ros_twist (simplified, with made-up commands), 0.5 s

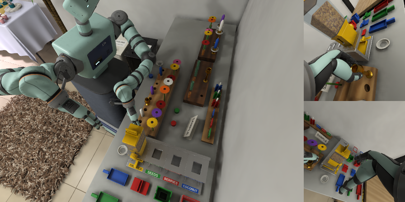R 429 -367 392, -2 6 -100, 100 -2 -2, 81, tips 13 -10 103, 18 89 104, 3 90 105. L 464 -207 103, 0 0 -100, -88 48 0, 22, tips 13 -22 104, 18 -56 105, 3 -57 105. Base. Camera 793 -448 898, -34 43 -84, 85 53 -7

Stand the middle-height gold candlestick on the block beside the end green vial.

right_twist: {linear: {x: 0.000, y: 0.000, z: 0.000}, angular: {x: 0.00, y: 0.00, z: 0.00}}
right_gripper: {position: 0.081}
right_thumb: {thumb_x: 0.000, thumb_y: 0.000, thumb_z: 0.000}
right_index: {index_x: 0.000, index_y: 0.000, index_z: 0.000}
right_middle: {middle_x: 0.000, middle_y: 0.000, middle_z: 0.000}
left_twist: {linear: {x: 0.001, y: 0.000, z: 0.045}, angular: {x: 0.00, y: 0.00, z: 0.00}}
left_gripper: {position: 0.007}
left_thumb: {thumb_x: 0.000, thumb_y: 0.000, thumb_z: 0.000}
left_index: {index_x: 0.000, index_y: 0.000, index_z: 0.000}
left_middle: {middle_x: 0.000, middle_y: 0.000, middle_z: 0.000}
cmd_vel: {linear: {x: 0.000, y: 0.000}, angular: {z: 0.000}}
